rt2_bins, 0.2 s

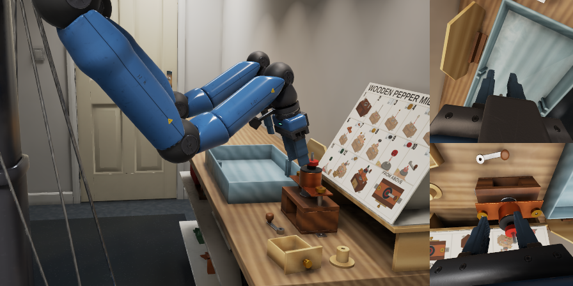R 613 42 191, 32 6 -95, -18 98 0, 44. L 647 363 203, 29 -7 -95, -93 -24 -26, 25. Base. Camera 192 -1075 505, 17 96 -23, 99 -17 2

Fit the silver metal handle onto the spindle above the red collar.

0 117 117 101 125 145 100 137 128 128 128 128 128 128 186 128 128 128
